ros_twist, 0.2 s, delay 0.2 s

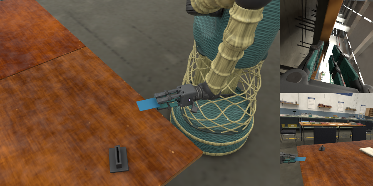R 525 -370 741, 41 -91 0, 0 0 100, 25. Camera 1241 -371 1486, -71 -8 -70, -12 99 1

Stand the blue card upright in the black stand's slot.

twist: {linear: {x: 0.003, y: -0.007, z: 0.001}, angular: {x: 0.00, y: 0.00, z: 0.00}}
gripper: {position: 0.022}
